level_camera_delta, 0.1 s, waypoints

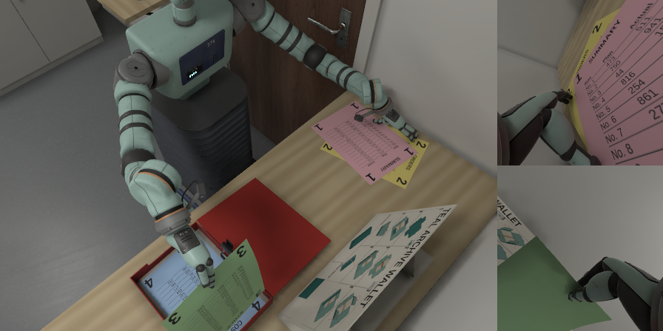R -122 690 216, 13 91 -39, 51 -40 -76, 0, tips 13 33 106, 15 45 106, 5 36 58. L 429 1051 834, 20 95 24, -78 1 62, 81, tips 13 31 88, 18 -110 89, 3 -111 91. Base. Camera 1048, -6 83 56, 100 7 0

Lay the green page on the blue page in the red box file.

R500503500500502501500t501510497i501491497m500500501 L501502501500500500500t502499501i501503502m500500500 B500500500
